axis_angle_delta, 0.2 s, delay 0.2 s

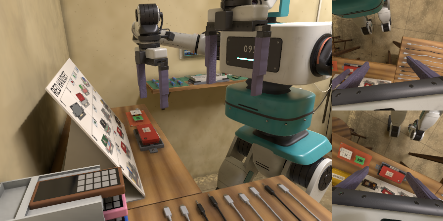R 408 -166 125, 0 0 -100, 0 100 0, 128. L 353 119 219, 0 0 -100, 0 100 0, 128. Base. Camera 777 506 358, -50 -80 -34, -84 54 -4

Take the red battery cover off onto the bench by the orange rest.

right position: 0.0 -0.1 0.0; rotation: 0.44 -0.90 -0.02 0.2
left position: 0.0 0.0 0.0; rotation: 1.00 0.07 -0.07 0.1
base: 0.6 0.0 5.9
